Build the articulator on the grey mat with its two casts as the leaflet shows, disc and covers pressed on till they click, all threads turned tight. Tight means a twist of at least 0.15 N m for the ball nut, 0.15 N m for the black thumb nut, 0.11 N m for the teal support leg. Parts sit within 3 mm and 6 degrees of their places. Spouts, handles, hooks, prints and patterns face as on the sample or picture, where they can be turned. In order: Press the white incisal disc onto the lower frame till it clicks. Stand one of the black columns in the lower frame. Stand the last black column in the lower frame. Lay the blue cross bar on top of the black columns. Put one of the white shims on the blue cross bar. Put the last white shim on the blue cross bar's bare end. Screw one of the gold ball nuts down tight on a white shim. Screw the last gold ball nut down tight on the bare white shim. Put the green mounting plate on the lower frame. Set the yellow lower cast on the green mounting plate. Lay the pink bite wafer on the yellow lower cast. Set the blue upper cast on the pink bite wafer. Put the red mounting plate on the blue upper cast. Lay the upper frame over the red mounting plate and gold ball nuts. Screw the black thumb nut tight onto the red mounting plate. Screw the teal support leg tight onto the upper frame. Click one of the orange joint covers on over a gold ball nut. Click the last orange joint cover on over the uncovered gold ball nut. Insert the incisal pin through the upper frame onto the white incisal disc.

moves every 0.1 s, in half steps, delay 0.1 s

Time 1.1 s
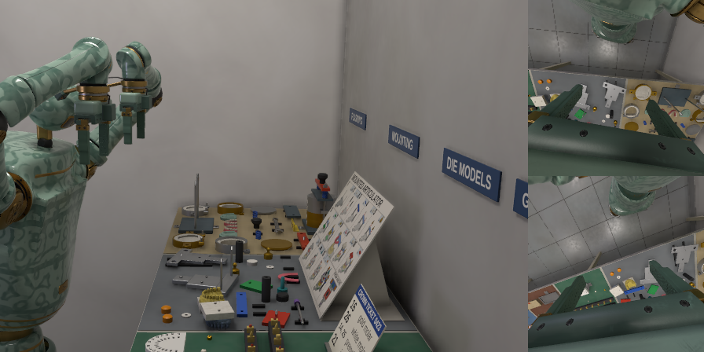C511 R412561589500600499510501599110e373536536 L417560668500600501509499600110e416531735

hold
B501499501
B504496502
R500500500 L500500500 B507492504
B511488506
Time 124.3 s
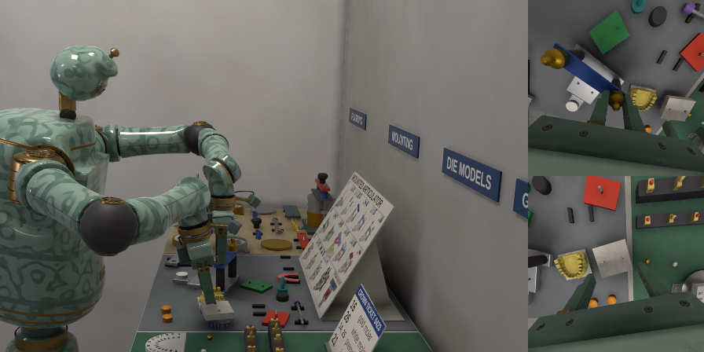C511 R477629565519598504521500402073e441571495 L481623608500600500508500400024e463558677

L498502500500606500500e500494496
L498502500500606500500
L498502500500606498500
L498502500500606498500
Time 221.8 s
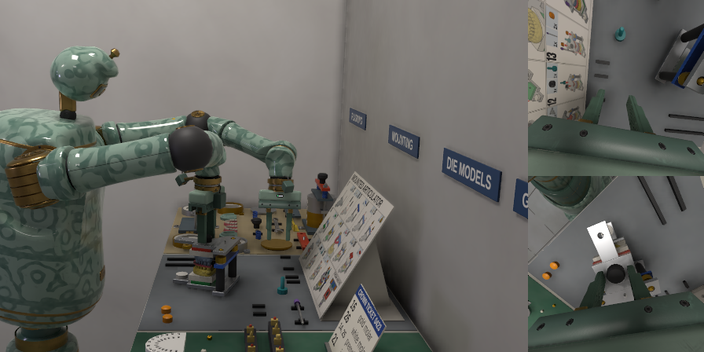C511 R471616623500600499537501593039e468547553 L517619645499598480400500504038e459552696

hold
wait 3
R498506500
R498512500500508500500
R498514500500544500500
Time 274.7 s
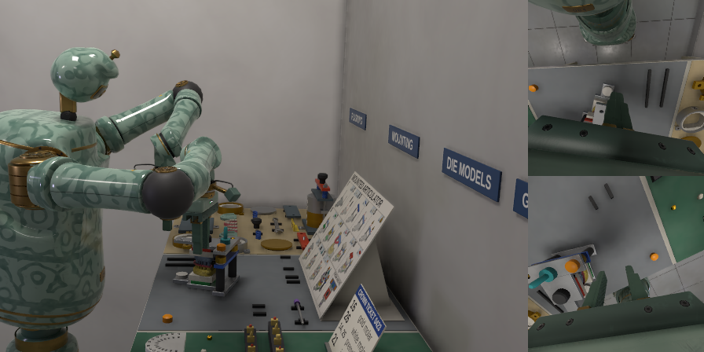C511 R469614590501600500475500403034e461563518 L445612635500600499522501597000e450532703

R456566435500490500500
R456568437500490500500
R460564443498492500500 L500500500
R469548457498494500500
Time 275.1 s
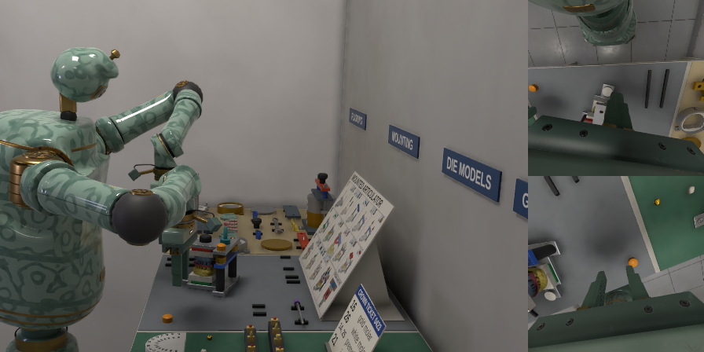C511 R459628575501600500483500401035e450570503 L445612635500600499522501597000e450532703

R481530471500496500500
R490516486
R494506494
hold
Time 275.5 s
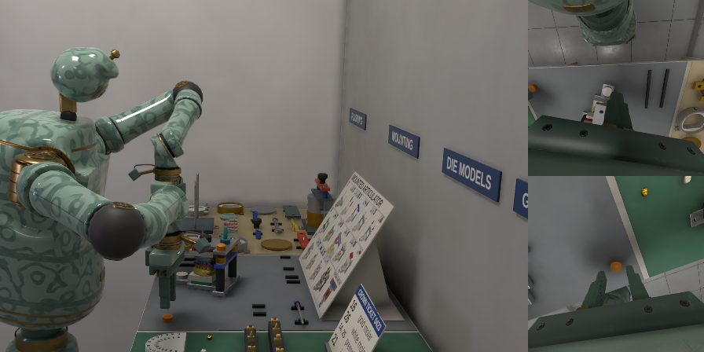C511 R454636568501600500486500401035e444574497 L445612635500600499522501597000e450532703

hold
hold
R500514502500502500500
R498528502500504502500
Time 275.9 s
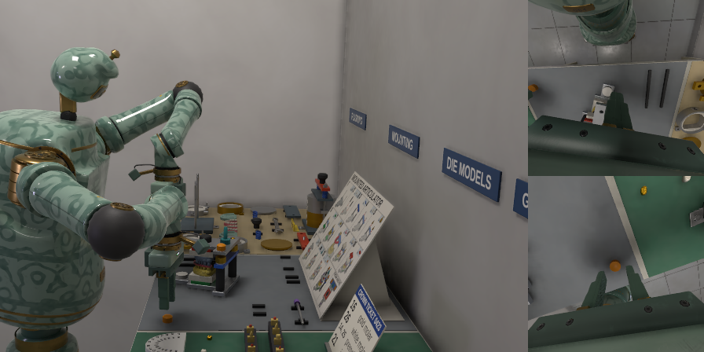C511 R454637568501600500486500401035e444574497 L445612635500600499522501597000e450532703

R498534502
R498532502500502500500
R500526502
R498518500
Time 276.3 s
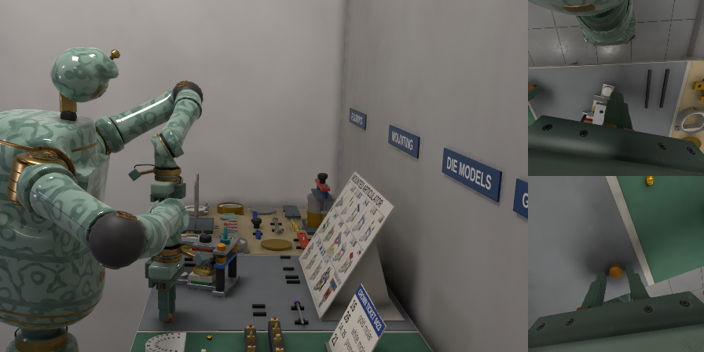C511 R454644569500600500484500401035e444578498 L445613635500600499522501597000e450532703

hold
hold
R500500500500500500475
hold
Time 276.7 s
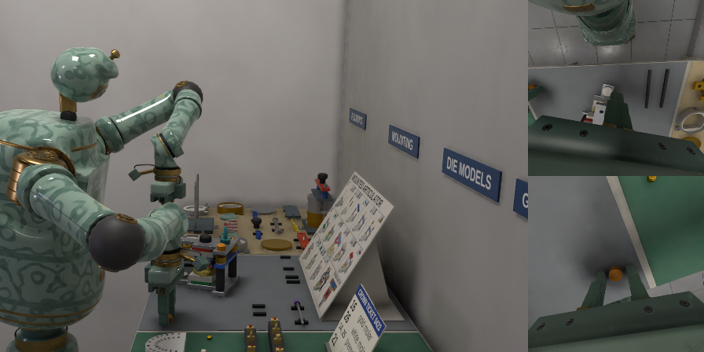C511 R454645569500600500484500401035e444579498 L445612635500600499522501597000e450532703

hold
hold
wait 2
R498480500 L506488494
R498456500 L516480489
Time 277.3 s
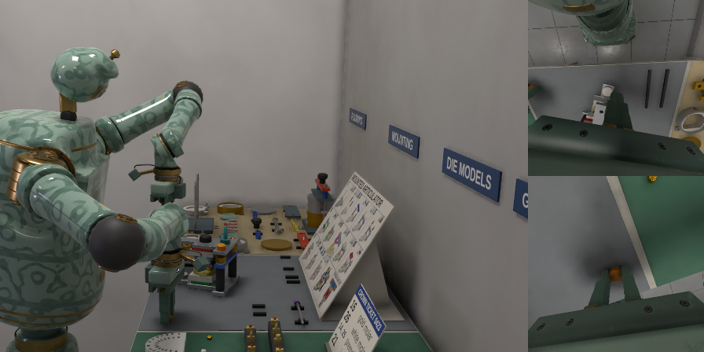C511 R454645569500600500484500401021e444579498 L445612635500600499522501597000e450532703

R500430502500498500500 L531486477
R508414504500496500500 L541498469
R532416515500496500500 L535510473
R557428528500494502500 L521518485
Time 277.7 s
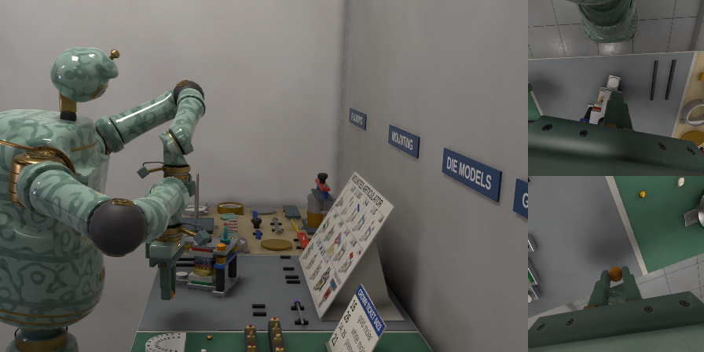C511 R456629569501600500485500401022e444572497 L452610630500600499522501597000e451531699

R575444538 L508514494
R585454545500496500500 L502504498500500500500e500496492
R582460551500496498500
R574460558500496498500
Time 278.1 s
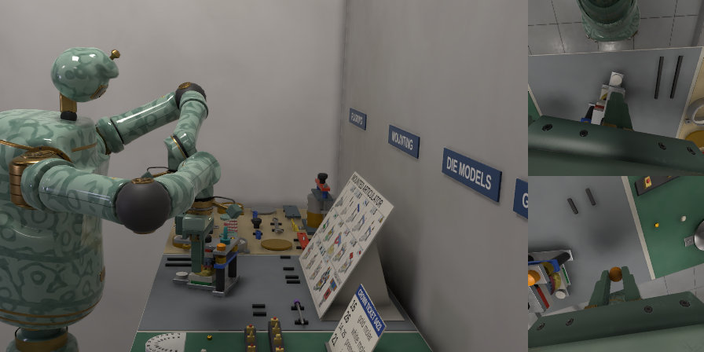C511 R472618578499600500489500401021e453565506 L454613628500600500522500597000e453532696

R562460572500494498500
R549462584500494498500
R533464593500496498500
R519466597502496498500
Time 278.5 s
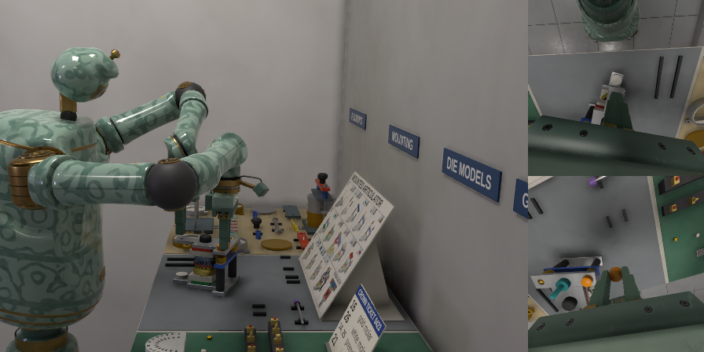C511 R485609594499600499493499400021e463559523 L454613628500600500522500597000e453532696

R507468600502496498500
R503470602500496500500
R501474604500496500500
R501484600502494498500
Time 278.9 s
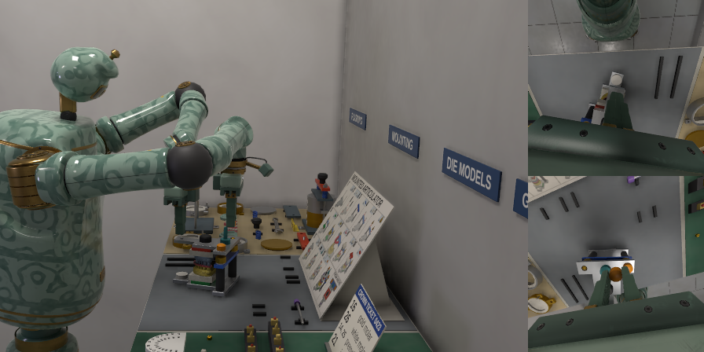C511 R487603616499600499496499400021e468554544 L454613628500600500522500597000e453532696

R501520582502494498500
R500554558
R501560530500496498500
R502546510
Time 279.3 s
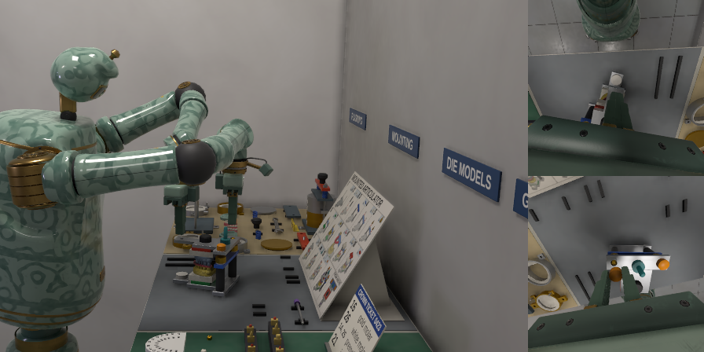C511 R487608632499600499499499400021e469555561 L454613629500600499522501597000e453532696

R498526500
R498512498502500500500
hold
hold
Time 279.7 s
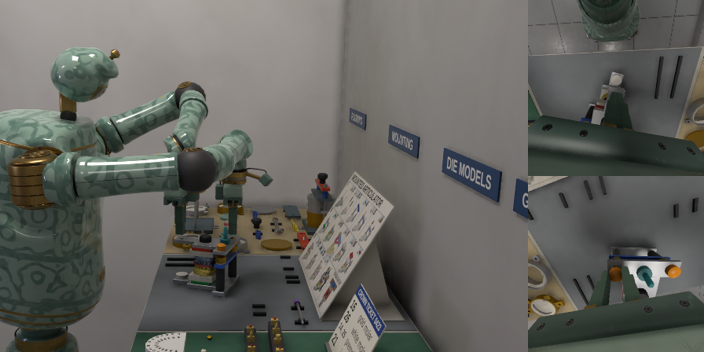C511 R487613632500600500500500400021e469559562 L454612628500600499522501597000e453532696

hold
R498506500498498500500 L498502500500512500500
R498512500 L498506500500522500500
R500512500 L500508500500528498500
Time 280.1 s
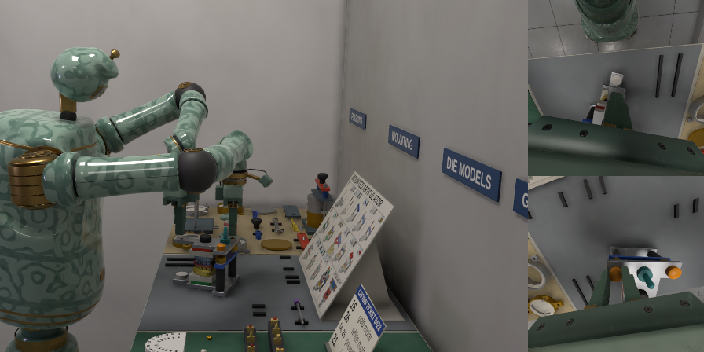C511 R487614632500600499501499400021e469560562 L454613628500600499528501596000e453532696

R500510498 L500508500500528498500
R498506498 L498508500500518500500
R498502500 L498508500
R500504500 L498506500
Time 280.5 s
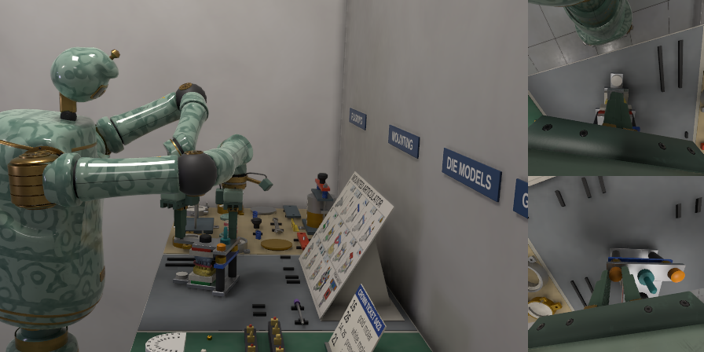C511 R487616632500600499501499400021e469561562 L454615629500600499543501590000e453533696

R500506500 L500506500
R498508500 L500506500
R500510498 L500508498
R500512498500498500500
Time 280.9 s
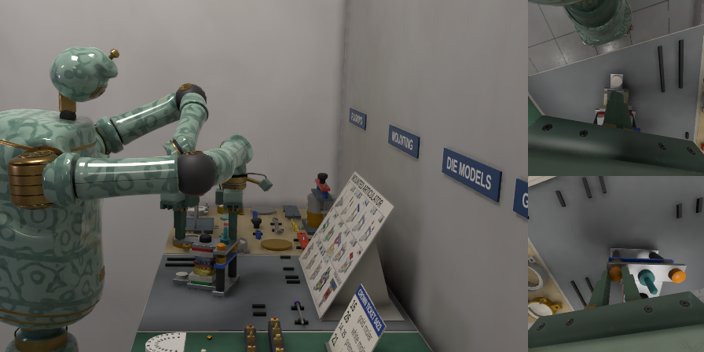C511 R487617632500600499501499400021e469561562 L454616629500600500543500590000e453533696

R500516498 L500510498
R500518498 L500512498
R500518500 L500514500
hold
hold
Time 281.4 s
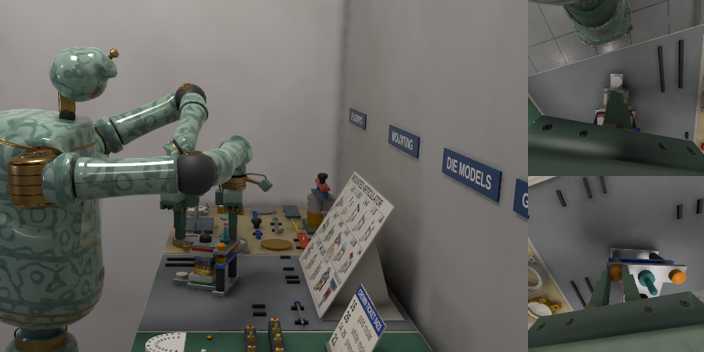C511 R487617632501600499502499400021e469561562 L454616629500600500543500590000e454533696

R500514498 L500510498
R500508498 L500506498
R500504500 L500504500
R500500500500500500510 L500500500
R498498500
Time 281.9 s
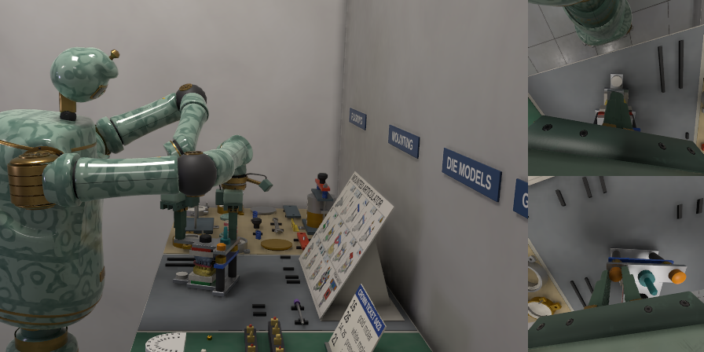C511 R487617632500600499502499400022e469561562 L454616629500600500543500590000e454533696

hold
hold
R500496500 L500498500
R500480500 L500484500
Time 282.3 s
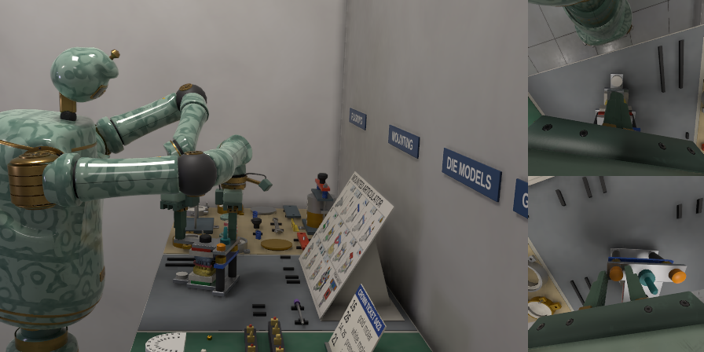C511 R487617632500600499502499400031e469561562 L454616629500600499543501590000e453533696

R502464496500494500497 L498472504500500500515
R517468477500470500500 L495472528
R534482453500448500500 L496482556500500500521
R550502434500438500500 L495492578
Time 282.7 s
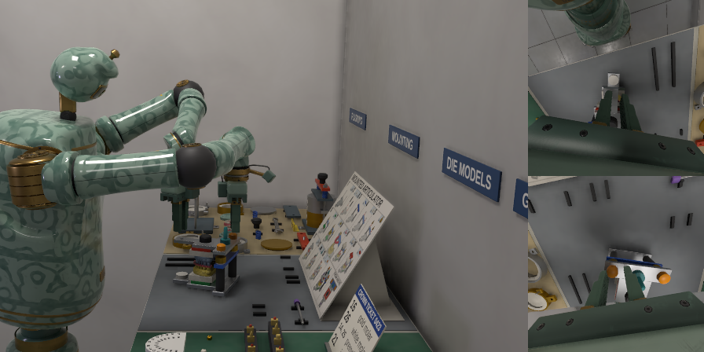C511 R490611628500600499517499401028e469557561 L454610633500600499543501590028e451531699

R561516422500434500500 L495498586502500500514
R563526418500432500500 L493500588
R561532418502432498496 L493500580502500500506
R561538420502434498500 L496500562
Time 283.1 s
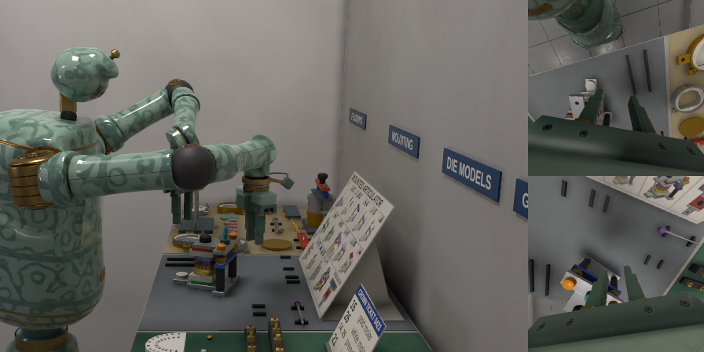C511 R503615612500600499562499422027e469556549 L453610651500600499543501590050e442531716

R561544422500434498500 L497500542
R557550424500432500500 L497500520
R557550424500432500497
R556550426500434498500 L500500500
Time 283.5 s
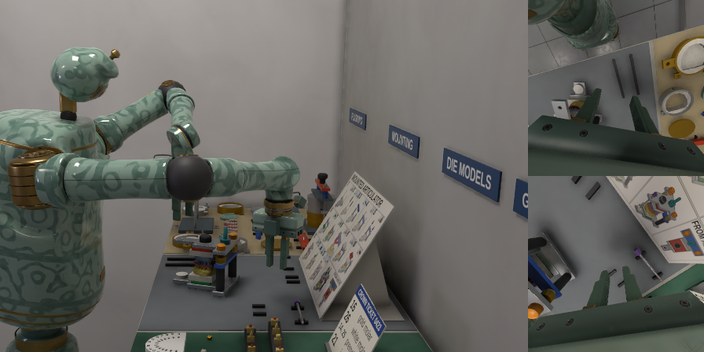C511 R516625595500600500593500462021e468559541 L452610658500600499543501590050e436532725

R554548432500438496500
R540538447500452498500
R525522467500468498500
R513510482498484498500
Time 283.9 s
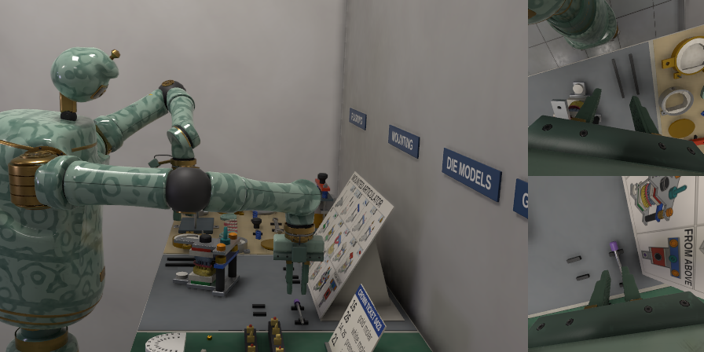C511 R526634581500600501600500501021e468565539 L452610658500600500543500590050e436532725

R504504494498494500500
R500500500
hold
hold
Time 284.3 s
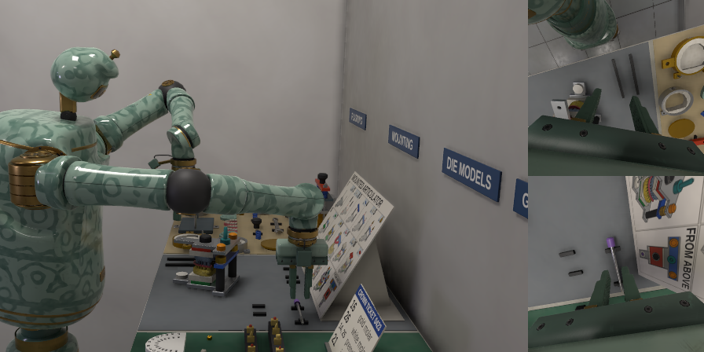C511 R527635580500600500600500507021e468566540 L452610658500600500543500590050e436532725

R500498502502516500500
R500498506504536500500
R498500510506556498500
R498500512508572498500
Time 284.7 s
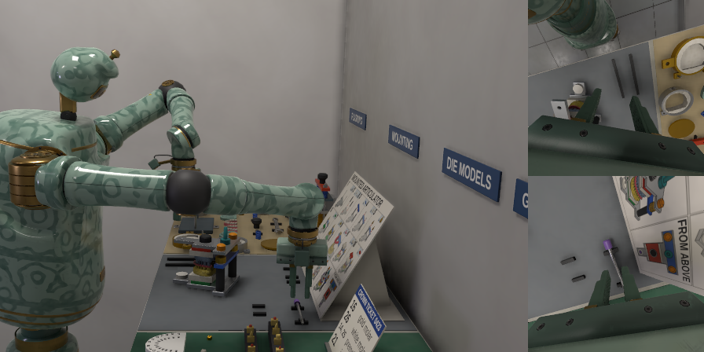C511 R527635581500600502599500488021e468566540 L452610658500600500543500590050e436532725

R500498514508582498500
R502498514506586498503
R502498514506586496500
R502498512506586494500
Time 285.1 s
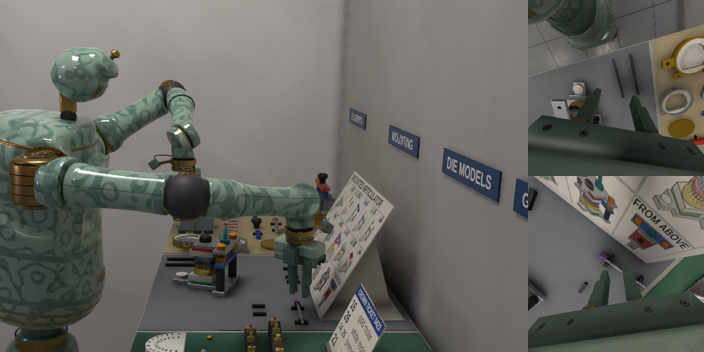C511 R528635584505600505574500433024e468568538 L452610658500600500543500590050e436532725

R500498512504584492500e496514490
R500500510502584492500
R502500510502586492500
R502498510502586492500
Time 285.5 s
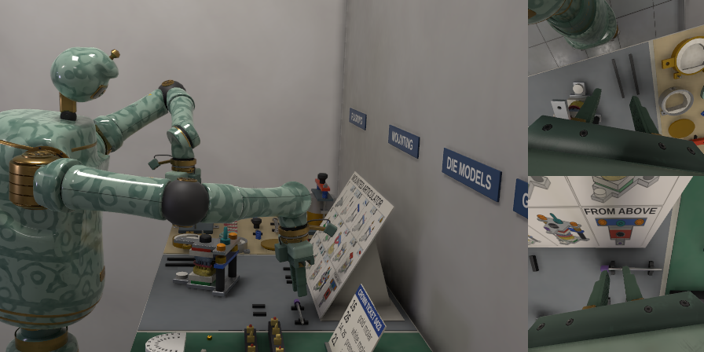C511 R528635586514599502519499402024e467570536 L452610658500600500543500590050e436532725

R500498510500586494500
R498498510498586494503
R498500508496586492500
R498500508494586494500
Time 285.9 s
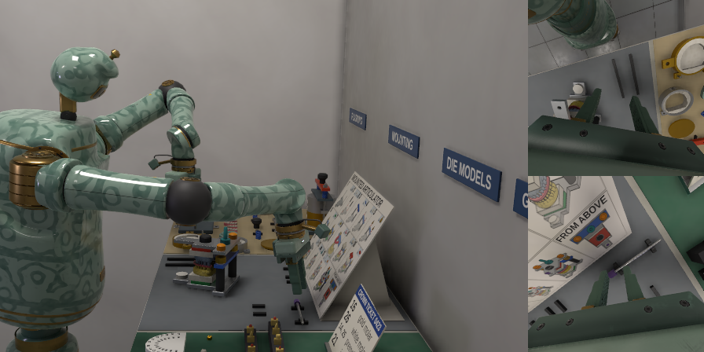C511 R528635588518598491456500410027e468571540 L452610658500600500543500590050e436532725

R496498508494586496500
R496498508492584496500
R494498508492582496500
R494498508492576498500
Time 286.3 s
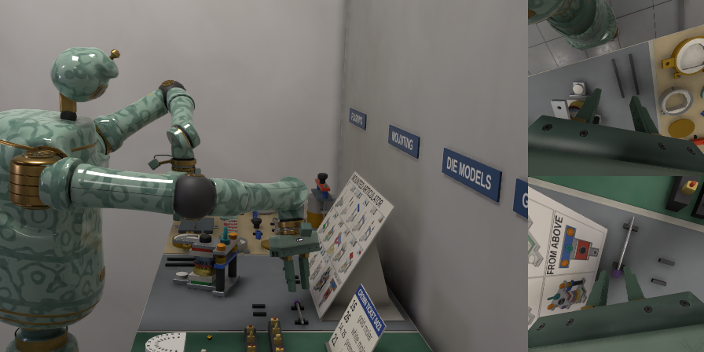C511 R528635590512596476411500455027e470571551 L452610658500600500543500590050e436532725

R494500506494560500500
R494500506496540500500
R496498502498520498500
R498498500498508500500
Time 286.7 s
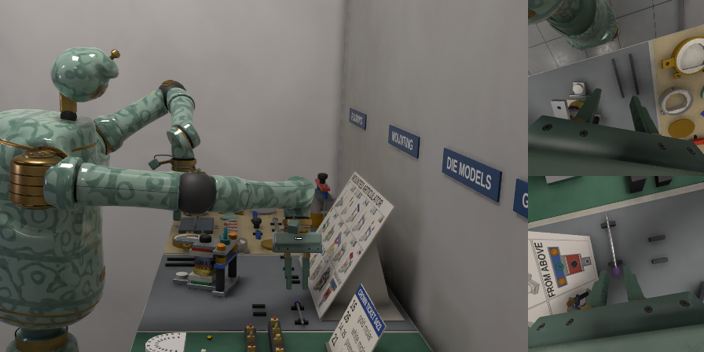C511 R527635591502595469400500493027e469571563 L452610658500600500543500590050e436532725

R500498500500502500500
hold
hold
hold
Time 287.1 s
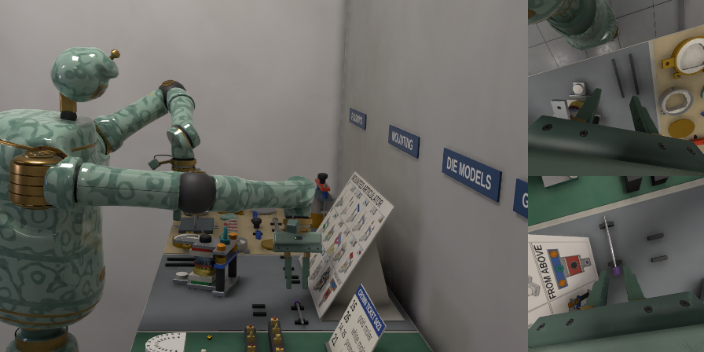C511 R527635591502595469400500495027e469571564 L452610658500600500543500590050e436532725

R500510502506500500500
R502522504514500500500
R502532504514500500500
R500536502512500500500
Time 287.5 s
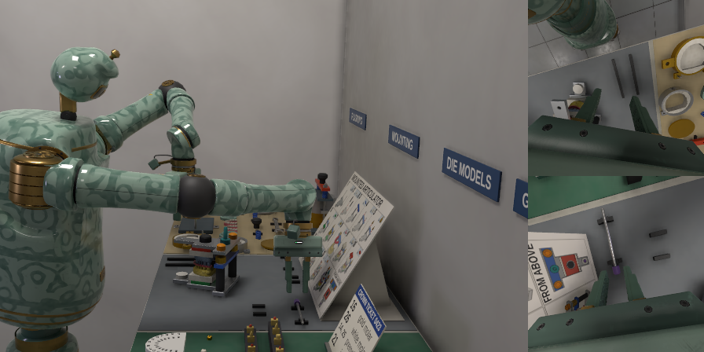C511 R527638592501597475400500495027e469573563 L452610658500600500543500590050e436532725

R500530502
R500520502
R500510502
hold
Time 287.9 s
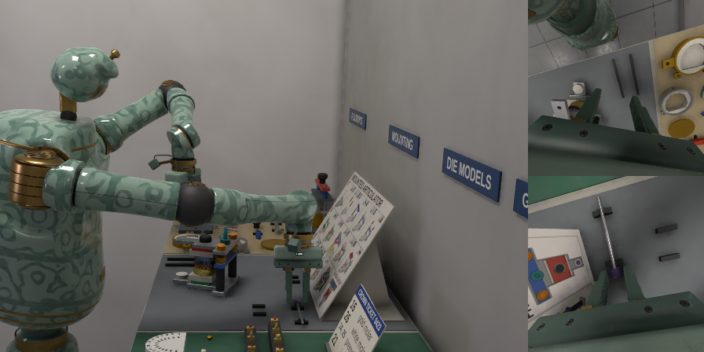C511 R527644592501598479400500495027e469577562 L452610658500600500543500590050e436532725

hold
R498498498500500500482
hold
hold
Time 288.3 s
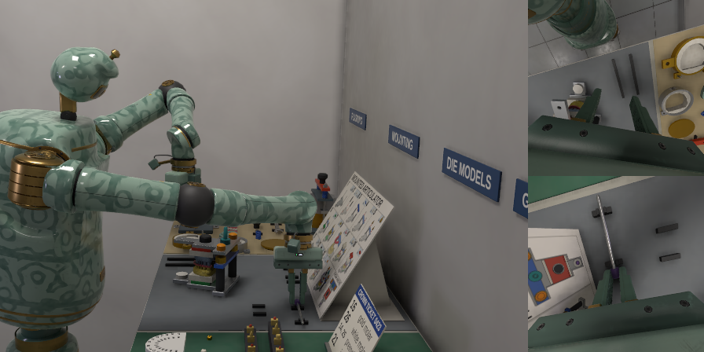C511 R527644592501598479400500495013e469578562 L452610658500600500543500590050e436532725

hold
R500498500500500500496
R500498500500500500504
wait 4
R496480502502500500500
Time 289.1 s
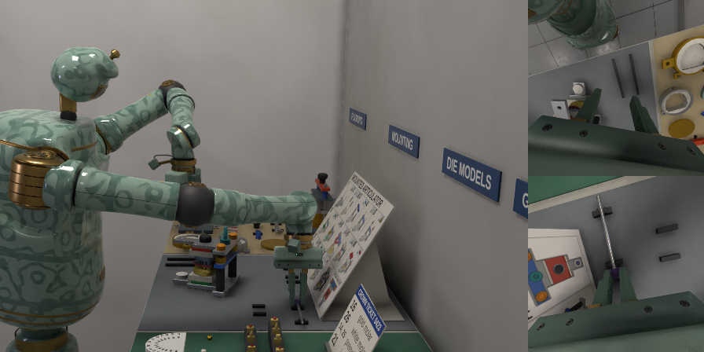C511 R527644592501598479400500495013e469578562 L452610658500600500543500590050e436532725

R490460506508500500500
R473440515522500501500
R455424523534502501500
R447412526540504501500
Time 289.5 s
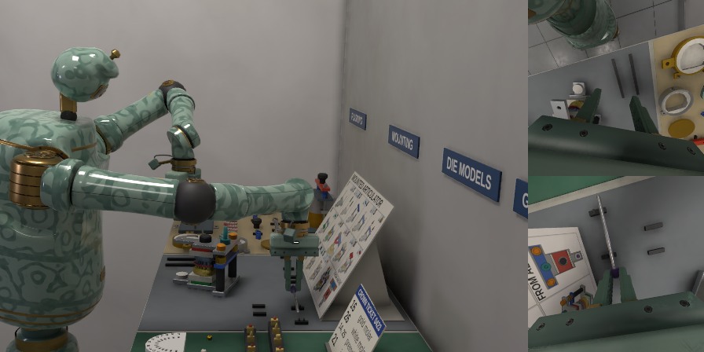C511 R523635595501599490400501495013e469574554 L452610659500600500543500590050e436532725

R445408530544502503500e487500416
R445408530544502503500
R443408530544502503500
R439410532544502503500
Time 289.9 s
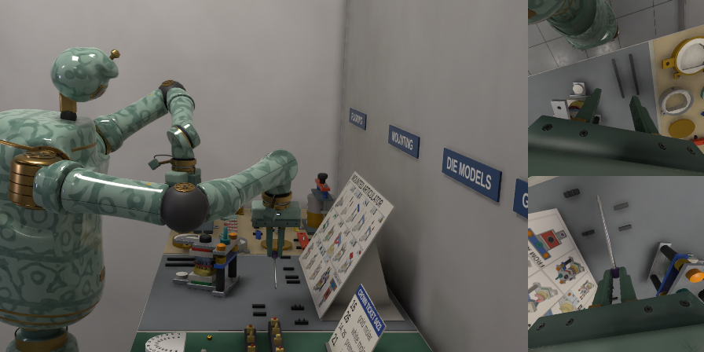C511 R512615601501598522400501498013e467573535 L452610658500600500543500590050e436532725

R435414534546502502500
R431418536546502502500
R427422536544502501500
R425424536544502501500
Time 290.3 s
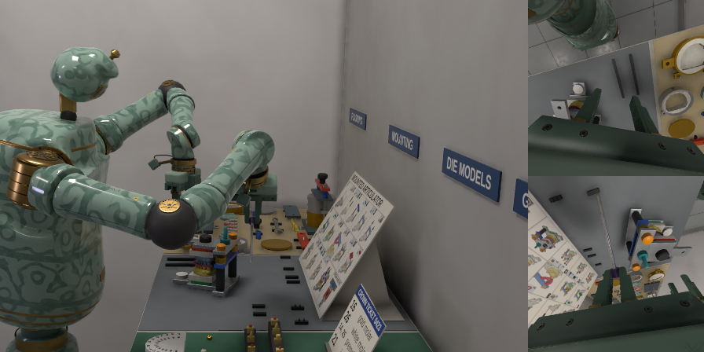C511 R498597609501585552400501500013e463578524 L452610658500600500543500590050e436532725

R423426537546502502500
R423432537546502502500
R421444537546502502500
R417468539546502502500
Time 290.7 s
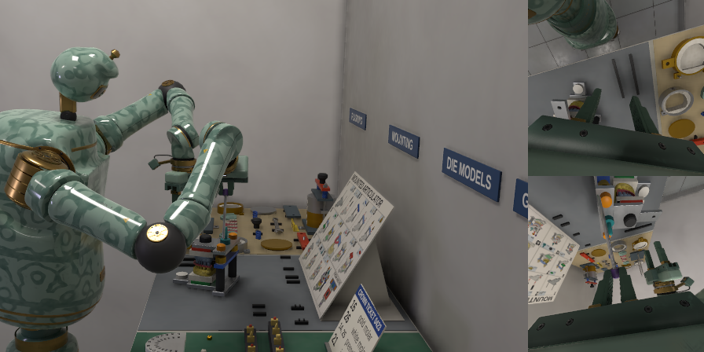C511 R481582617502564577400501502013e458588521 L452610658500600500543500590050e436532725

R415494539546502500500e454604512
R417516539544502499500e435618516
R421528535542502499500e420612513
R439524524532502499500e430582510
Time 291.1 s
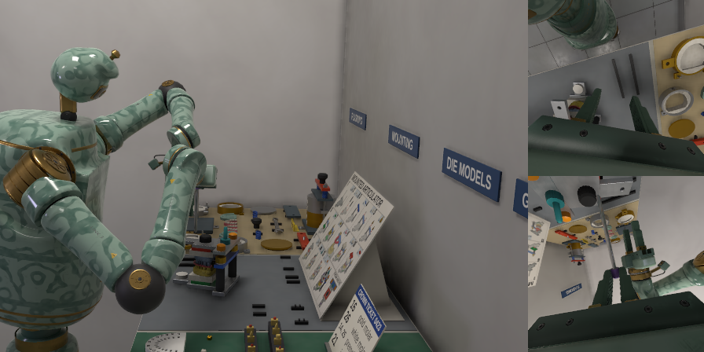C511 R463582625504535593400500504013e448609522 L452610658500600500543500590050e436532725

R459516515520500499500e450550506
R480508509e474524505
R490504506504500500500e486512504
hold
